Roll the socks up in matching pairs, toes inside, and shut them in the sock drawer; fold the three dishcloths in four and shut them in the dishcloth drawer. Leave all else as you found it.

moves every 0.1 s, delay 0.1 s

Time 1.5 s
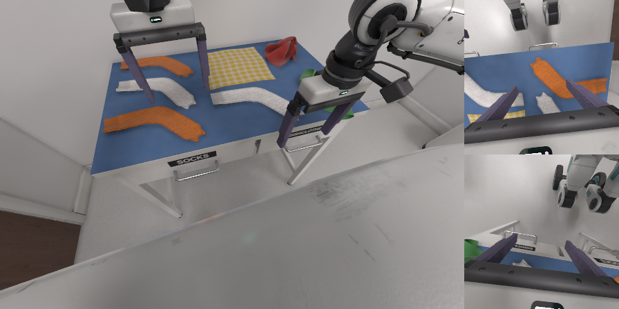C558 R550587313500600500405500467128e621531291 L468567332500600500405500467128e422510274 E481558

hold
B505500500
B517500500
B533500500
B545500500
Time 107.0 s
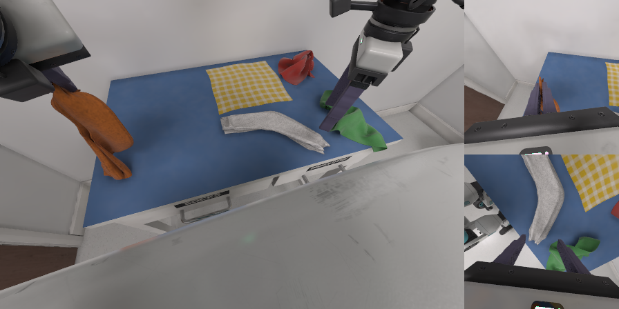C558 R562572319500600500544500590084e625526285 L432543305452567556576500565006e400477230 E481558

L524525504500493500500
L521522503500494500500
L515516502500496499500e524500518
L508509500500498499500e513500508
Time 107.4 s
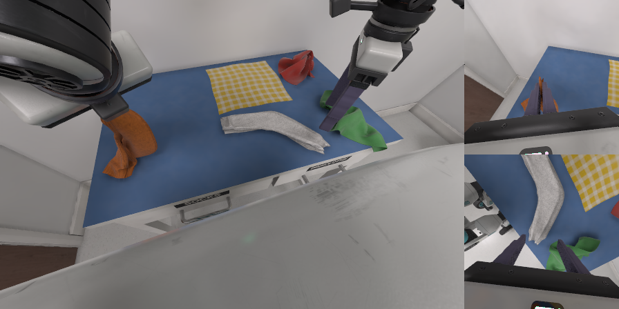C558 R562572319500600500544500590084e625526285 L441554306446567551569501572006e414476245 E481558

hold
hold
L500499500500500500500
hold
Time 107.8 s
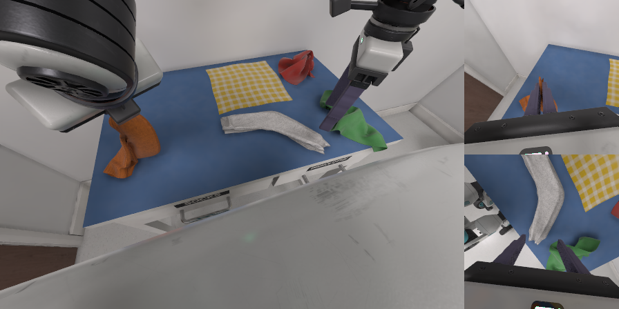C558 R562572319500600500543500590084e625526285 L443555306446567551568500573006e417476247 E481558

hold
hold
Le495507505
Le489516512
Le486521515
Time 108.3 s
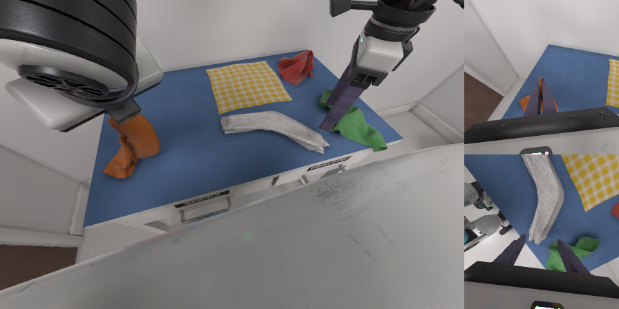C558 R562572319500600500544500590084e625526285 L443555306446567551568500573006e416477248 E481558

Le487522514
L501501501500499500500e493519513
L505504502500496500500e509506511
L509507502500492501500e525493509
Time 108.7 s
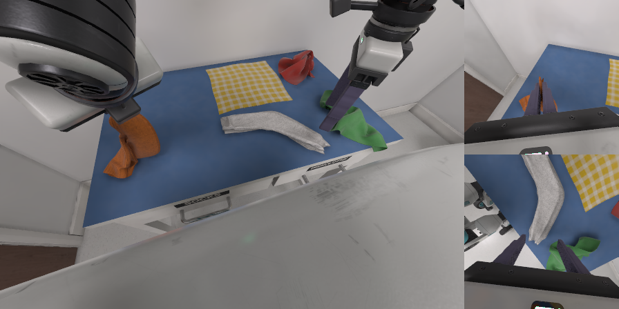C558 R562572319500600500544500590084e625526285 L443555306446567550568500573006e411486254 E481558

L512508502500489501500e534491510
L513510503500487500500
L514511504500487499500e527510520
L516512503500487499500e526514521
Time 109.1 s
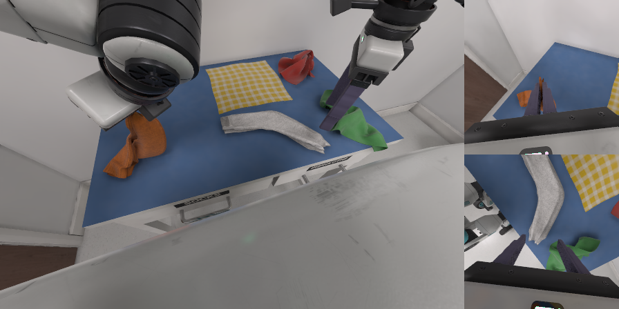C558 R562572319500600500544500590084e625526285 L448558308438567541555501583006e423484259 E481558

L516512502501487500500
L516513502501487500500
L516516502500488499500
L517517502499488498500
